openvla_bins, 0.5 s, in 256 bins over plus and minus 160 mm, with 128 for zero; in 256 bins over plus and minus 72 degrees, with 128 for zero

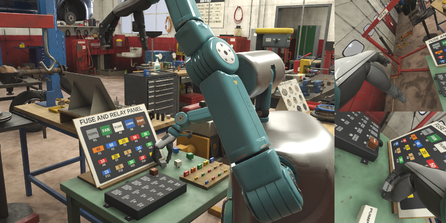R -24 240 1489, -3 97 25, -94 5 -33, 26, tips 15 23 124, 24 64 125, 7 64 125. L -118 -190 862, -11 96 26, 98 16 -15, 96, tips 15 12 123, 21 -106 124, 4 -106 125. Base. Camera 639, 2 -97 -25

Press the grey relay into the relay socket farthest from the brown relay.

118 90 98 128 149 133 19 130 153 119 126 114 124 127 117 123 128 128 128 128 128 128 255 128 128 128 128 128 128 128 128 128 128 128 128
